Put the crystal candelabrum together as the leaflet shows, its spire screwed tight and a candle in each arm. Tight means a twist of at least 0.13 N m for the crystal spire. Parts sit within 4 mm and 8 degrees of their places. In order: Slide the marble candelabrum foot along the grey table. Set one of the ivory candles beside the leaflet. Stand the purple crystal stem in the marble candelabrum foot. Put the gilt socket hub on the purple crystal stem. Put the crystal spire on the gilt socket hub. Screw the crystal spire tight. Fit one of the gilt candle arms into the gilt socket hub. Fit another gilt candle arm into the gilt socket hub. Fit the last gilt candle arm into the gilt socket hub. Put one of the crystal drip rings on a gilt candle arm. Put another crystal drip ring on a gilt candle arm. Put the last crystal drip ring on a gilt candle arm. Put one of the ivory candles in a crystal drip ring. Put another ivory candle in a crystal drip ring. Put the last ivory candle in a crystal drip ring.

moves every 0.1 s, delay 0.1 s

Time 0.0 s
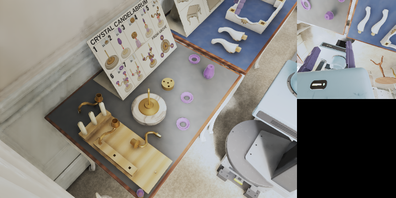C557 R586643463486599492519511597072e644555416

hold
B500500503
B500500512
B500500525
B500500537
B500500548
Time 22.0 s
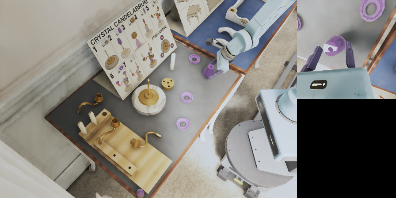C557 R570710437450586508516501599066e635596440

R498509498
R499504498
hold
R500500500
R500500500500500501460
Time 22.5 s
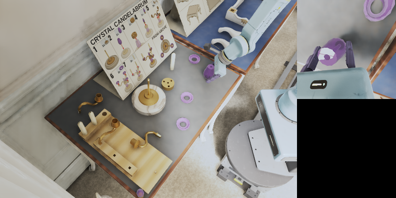C557 R569714436450586508516500599066e632598442

R500500500500500501460
R500500500500500500460
R500500500500500500460
R500500500500500500460
R500500500500500500490
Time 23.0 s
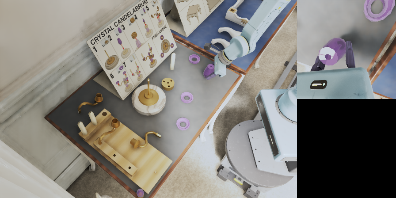C557 R569714436449586508516501599045e633598443

R500500500500500500490
R500500500500500500490
hold
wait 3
R500490500
R497479499
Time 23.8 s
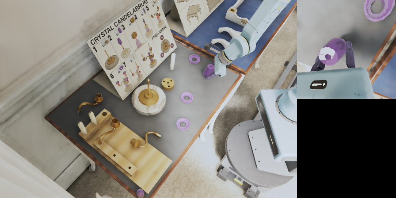C557 R569713436449586508516501599045e634597441

R484471492
R472470487500499500500
R471476486
R476482488500499500500
R478486489500499500500
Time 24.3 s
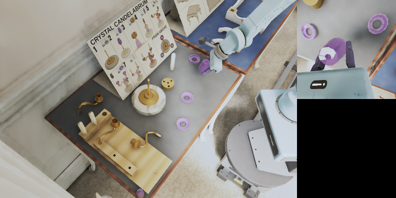C557 R558700432449586508515500599045e630588421

R479487489500499500500
R480487490
R480487490500499500500
R480486490e489499473
R480486490500499501500e489500474
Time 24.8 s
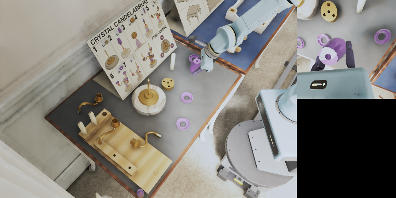C557 R546693426449586507513500599045e623587406

R480487490e490501478
R475485488500499500500e489502478
R469481485
R464478482500498500500
R459474480
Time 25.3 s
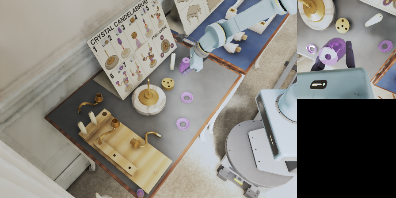C557 R532684419449586506511500599045e616588393

R455472479500498500500
R453471476500498500500
R453473477500498501500
R458480479500498501500
R465488483500498501500
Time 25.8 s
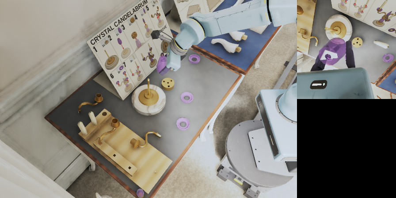C557 R507670407449586504507500600045e604595383

R476498489
R488506495
R497507498
R500504499
hold
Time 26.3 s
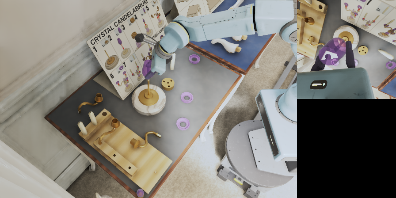C557 R498670403448585503506500600045e599599381

R500500501
hold
hold
hold
R501504499
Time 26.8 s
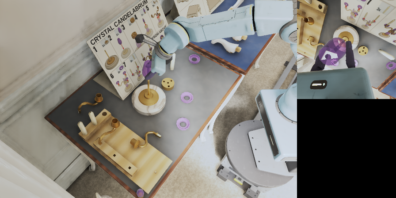C557 R498671404448585503506500600045e598599381

R501509498
R500510498
R500508499
R500511500
R500516500
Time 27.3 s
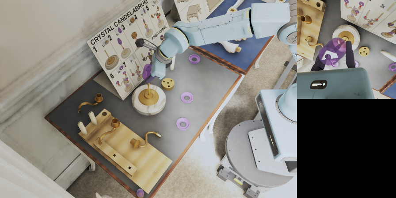C557 R498676403448585503506500600045e597601381

R501524500e493506507
R501530500
R500533500
R500533499
R501528500
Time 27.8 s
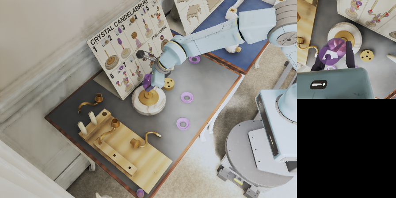C557 R498691403448585503506500600045e593604383

R501522500
R501515500
R501511500
R500505500
hold
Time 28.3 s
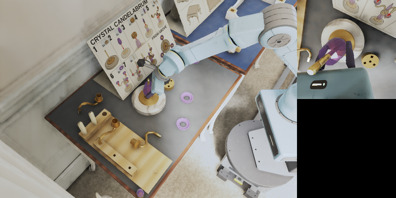C557 R498701403448585503506500600045e588608386

hold
hold
hold
R500501500500499500514
hold
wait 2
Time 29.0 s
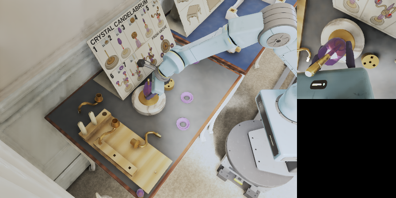C557 R498701403448585503505500600059e588608386

hold
R500500502
hold
R500500502
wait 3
R500491500
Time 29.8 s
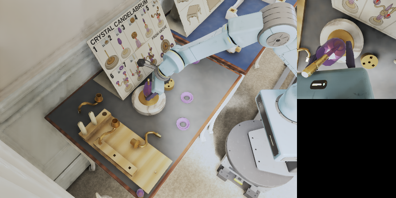C557 R498701404448585503505500600059e588608387

R501480501
R505470504500501499500
R511469510500502498500
R525481524500504495500
R538496536499506491513
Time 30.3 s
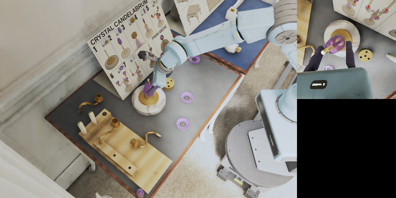C557 R502689407450586504507500600059e595602385

R543509541498508490500e512489516
R542517539499508490500e506494516
R533525530499506492500
R521528519499504495500
R511525510
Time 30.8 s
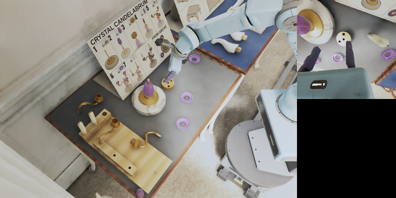C557 R522697425465593506520501598072e598600393

R505519504
R501510500500500499500
R499505500
hold
R500501500
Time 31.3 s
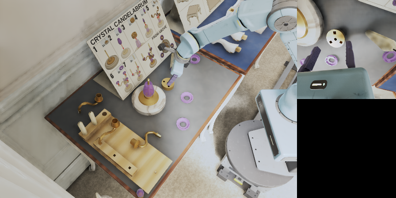C557 R524704427467594506521501598072e595602395

hold
hold
hold
R499507499
R498515498
R497520498
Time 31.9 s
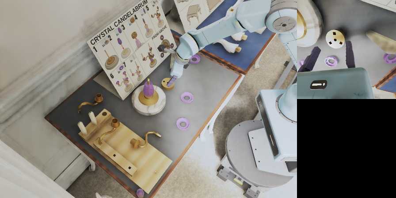C557 R524707427467594506521500598072e594603395

R497520498
R497519499
R498516500
R498512499
R499507498501500501500
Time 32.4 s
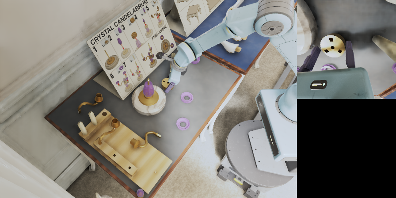C557 R522716426467594507521500598072e589608397

R499503498
R500501499500500500500
hold
R500500500500500500460
R500500500500500500460
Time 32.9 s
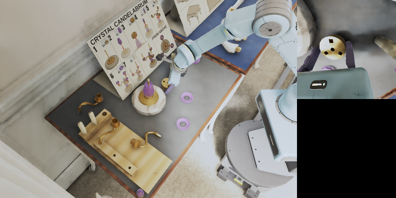C557 R522717426466594507521500598071e588609397

R500500499500500500460
R500500500500500500460
R500500500500500500490
R500500500500500500490
R500500500500500500490
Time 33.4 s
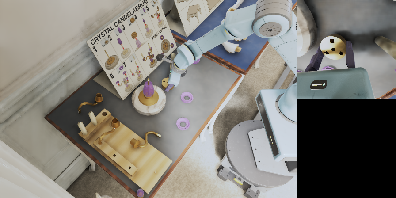C557 R522717425466594507521500598057e588609397

hold
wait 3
R500491500
R500480500
R500466500500499500500
R500456500499497500500e521481495
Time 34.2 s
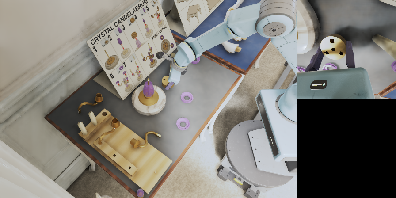C557 R522710426467594507520499598057e591605394

R499448499499496501500e524479496
R497445499500496501500e524481494
R491446492500494500500e518486494
R483450487500490500500
R473461478500479500500
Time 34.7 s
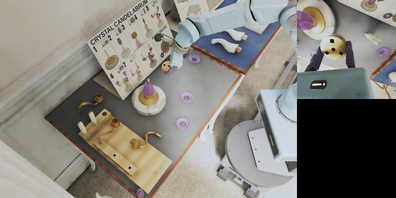C557 R519685423466594504510500599057e601597392

R465473471500470500500
R462484468500467500500
R464491469499469500500
R470496475499476501500
R477498482500483501500
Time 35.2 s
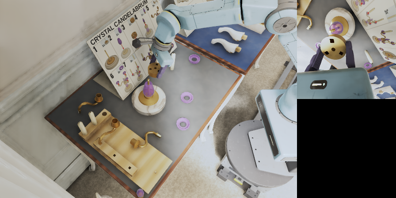C557 R499674407470594485454500589057e592605395

R486499488500491501500
R491501493
R496501496
R499501499
hold
